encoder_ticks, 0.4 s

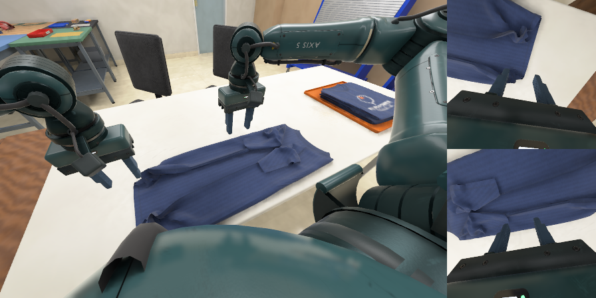R joints 120 54 -110 114 -72 87 -123, 406 -228 153, 0 1 -100, 1 100 1, 50. L joints 116 33 -105 117 -71 80 -101, 371 94 140, 1 0 -100, -1 100 0, 50. Torso joints 252. Base. Camera 102 -34 431, 62 -30 -72, -43 -90 0
3412,2664,794,3347,1223,3037,652,50,3373,2424,850,3377,1242,2959,904,50,252,0,0,2048

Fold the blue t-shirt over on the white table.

3405,2637,789,3310,1235,3035,817,50,3392,2422,841,3419,1249,2942,1113,50,252,0,0,2048
